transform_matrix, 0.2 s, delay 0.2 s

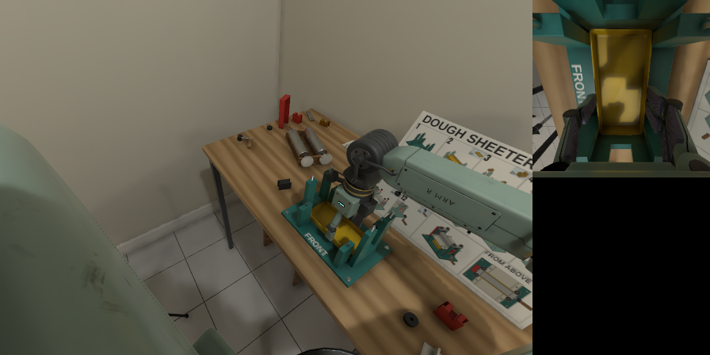R 610 128 846, 0 -1 -100, 96 -27 0, 76. Base. Head 41 44. Camera 219 54 1352, 55 47 -69, 65 -76 0
matrix: 0.271 0.963 0.002 0.610 0.963 -0.271 -0.005 0.128 -0.005 0.004 -1.000 0.846; gripper: 0.076
base: 0.000 0.000 0.000
head: 0.711 0.760

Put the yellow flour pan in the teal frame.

matrix: 0.271 0.963 0.005 0.609 0.963 -0.271 -0.004 0.127 -0.003 0.006 -1.000 0.839; gripper: 0.068
